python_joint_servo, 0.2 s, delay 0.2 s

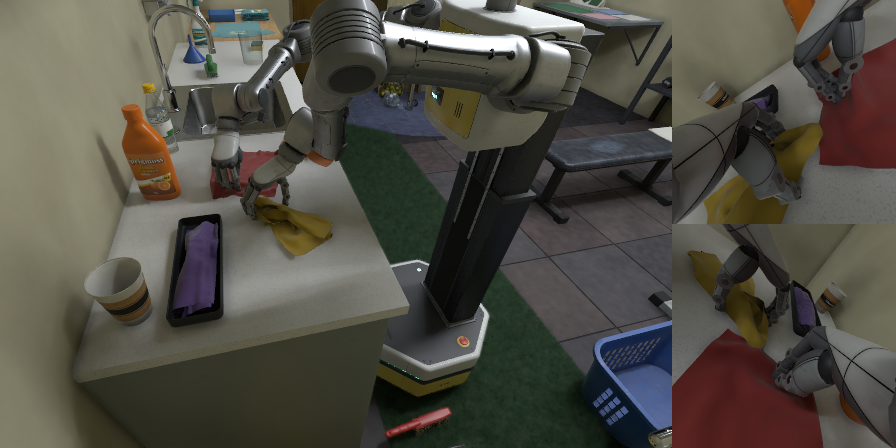R joints 64 50 -73 97 86 -42 -15, 673 -119 932, 1 1 -100, 36 93 1, 0, tips 18 50 134, 26 57 136, 6 53 135, -11 51 132. L joints 102 24 -124 114 47 -66 144, 596 -4 932, 2 1 -100, -97 -24 -2, 76, tips 11 -5 134, 24 -97 136, 7 -98 135, -12 -99 132. Torso joints 787. Base. Camera 641 734 1505, -23 -72 -66, -96 28 3
right.servo_j([1.115, 0.880, -1.273, 1.685, 1.509, -0.740, -0.259])
right.gripper.move(0.000)
right.move_thumb(0.018, 0.050, 0.134)
right.move_index(0.026, 0.057, 0.136)
right.move_middle(0.006, 0.053, 0.135)
right.move_ring(-0.011, 0.051, 0.132)
left.servo_j([1.776, 0.424, -2.162, 1.981, 0.818, -1.159, 2.510])
left.gripper.move(0.076)
left.move_thumb(0.011, -0.005, 0.134)
left.move_index(0.024, -0.097, 0.136)
left.move_middle(0.007, -0.098, 0.135)
left.move_ring(-0.012, -0.099, 0.132)
torso.move(0.787)
base.move(0.000, 0.000, 0.000)

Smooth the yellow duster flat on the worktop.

right.servo_j([1.109, 0.874, -1.281, 1.675, 1.502, -0.739, -0.262])
right.move_thumb(0.019, 0.064, 0.127)
right.move_index(0.022, 0.046, 0.131)
right.move_middle(0.006, 0.051, 0.133)
left.servo_j([1.768, 0.419, -2.163, 1.973, 0.815, -1.157, 2.508])
left.gripper.move(0.038)
left.move_thumb(0.014, -0.029, 0.132)
left.move_index(0.024, -0.081, 0.135)
left.move_middle(0.007, -0.085, 0.135)
left.move_ring(-0.012, -0.086, 0.132)
